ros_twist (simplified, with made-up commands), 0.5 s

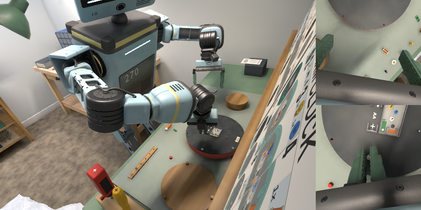R 461 -70 95, -10 22 -97, 92 38 -1, 8. L 399 130 185, 12 -32 -94, -88 -47 5, 110. Base. Camera 722 -583 651, -56 60 -57, 80 58 -18

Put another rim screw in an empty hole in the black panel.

right_twist: {linear: {x: 0.172, y: 0.170, z: -0.007}, angular: {x: -0.01, y: -0.03, z: -0.63}}
right_gripper: {position: 0.006}
left_twist: {linear: {x: 0.000, y: 0.000, z: 0.000}, angular: {x: 0.00, y: 0.00, z: 0.00}}
left_gripper: {position: 0.110}
cmd_vel: {linear: {x: 0.000, y: 0.000}, angular: {z: 0.000}}
